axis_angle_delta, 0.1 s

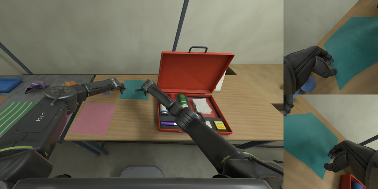R 661 -30 46, 1 0 -100, 100 -4 1, 23, tips 13 21 105, 18 57 105, 3 57 105, -10 57 102, -23 59 92. L 684 165 41, 1 0 -100, -100 5 -1, 22, tips 13 -22 104, 18 -56 105, 4 -57 105, -10 -57 102, -23 -59 92. Base. Head 0 49. Camera 133 1 636, 66 0 -75, 0 -100 0

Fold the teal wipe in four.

right position: 1.8 0.0 -1.7; rotation: 0.25 -0.93 -0.28 0.3; gripper: 2.3; thumb: 0.0 0.0 0.0; index: 0.0 0.0 0.0; middle: 0.0 0.1 0.1; ring: 0.0 0.1 0.0; little: 0.0 0.0 0.0
left position: 1.0 -0.1 -1.5; rotation: 0.20 -0.92 0.34 0.2; gripper: 2.2; thumb: 0.0 0.1 0.0; index: 0.0 0.0 0.0; middle: 0.0 0.0 0.0; ring: 0.0 0.0 0.0; little: 0.0 0.0 0.0
head: 0.1 -0.1
